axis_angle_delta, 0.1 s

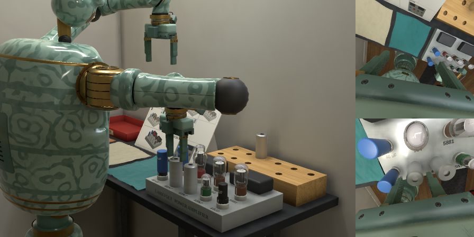R 327 -199 153, 1 0 -100, 1 -100 0, 52. L 443 34 414, 0 0 -100, 14 -99 0, 110. Base. Camera -570 -1339 624, 60 76 -24, 78 -62 0

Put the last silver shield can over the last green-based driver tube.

right position: 0.6 -0.1 3.9; rotation: -0.05 1.00 -0.06 0.3
left position: 0.0 0.0 0.0
base: 0.0 0.0 0.0
